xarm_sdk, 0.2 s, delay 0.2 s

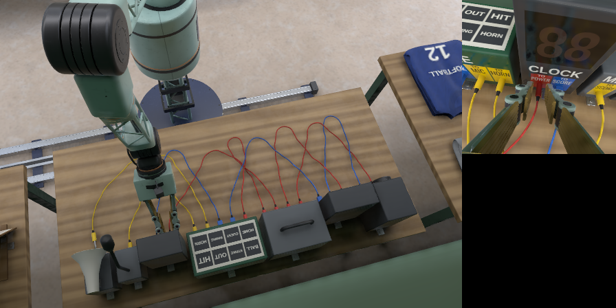R -128 -776 67, 0 -65 -76, -100 1 0, 26. Base. Camera -7 -1044 1302, 12 37 -92, 97 -25 2
arm.set_servo_cartesian([-127.9, -776.5, 66.6, 179.9, -40.3, -90.2])
arm.set_gripper_position(127)
base.move(0.0, 0.0, 0.0)

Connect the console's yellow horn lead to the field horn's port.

arm.set_servo_cartesian([-186.3, -748.5, 95.5, 179.9, -40.4, -90.2])
